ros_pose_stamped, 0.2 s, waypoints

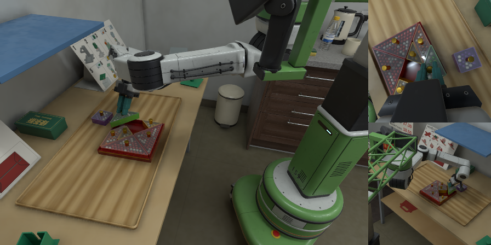R 820 -184 97, 31 43 -85, 81 -59 0, 17. Base. Camera 694 608 667, -14 -76 -63, -99 15 4
pose: {position: {x: 0.8197, y: -0.1840, z: 0.0975}, orientation: {x: -0.857, y: -0.437, z: -0.243, w: 0.125}}
gripper: {position: 0.0168}
base: {forward: 0.0000, left: 0.0000, turn_left: 0.000}

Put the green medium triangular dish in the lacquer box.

pose: {position: {x: 0.8200, y: -0.1840, z: 0.0979}, orientation: {x: -0.857, y: -0.437, z: -0.243, w: 0.124}}
gripper: {position: 0.0000}
base: {forward: 0.0002, left: -0.0001, turn_left: 0.000}
